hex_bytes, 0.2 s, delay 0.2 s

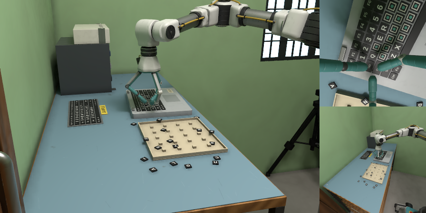R -40 391 1117, 0 100 -1, 100 0 0, 20, tips 0 -17 167, 14 8 167, -14 8 167. Base. Camera 415, 0 33 95, 100 0 0

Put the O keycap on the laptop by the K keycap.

57589780380080B798DCE800800800800800800800800800800800800
